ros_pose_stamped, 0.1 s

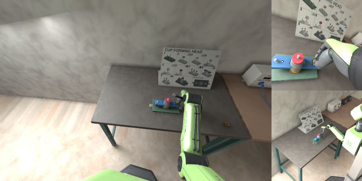R 618 -149 86, 5 18 -98, 97 -25 0, 0, tips 16 37 120, 17 57 121, 6 43 72, -10 40 64. Base. Camera 123 19 752, 60 15 -78, 25 -97 0
pose: {position: {x: 0.6181, y: -0.1485, z: 0.0860}, orientation: {x: -0.787, y: -0.610, z: -0.077, w: 0.056}}
gripper: {position: 0.0000}
thumb: {thumb_x: 0.0165, thumb_y: 0.0375, thumb_z: 0.1204}
index: {index_x: 0.0168, index_y: 0.0573, index_z: 0.1212}
middle: {middle_x: 0.0062, middle_y: 0.0431, middle_z: 0.0717}
ring: {ring_x: -0.0099, ring_y: 0.0401, ring_z: 0.0640}
base: {forward: 0.0000, left: 0.0000, turn_left: 0.000}

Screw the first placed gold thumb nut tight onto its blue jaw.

pose: {position: {x: 0.6160, y: -0.1484, z: 0.0857}, orientation: {x: -0.748, y: -0.662, z: -0.035, w: 0.030}}
gripper: {position: 0.0226}
thumb: {thumb_x: 0.0150, thumb_y: 0.0205, thumb_z: 0.1248}
index: {index_x: 0.0142, index_y: 0.0736, index_z: 0.1255}
middle: {middle_x: 0.0060, middle_y: 0.0431, middle_z: 0.0745}
ring: {ring_x: -0.0093, ring_y: 0.0401, ring_z: 0.0658}
base: {forward: -0.0002, left: 0.0000, turn_left: 0.000}
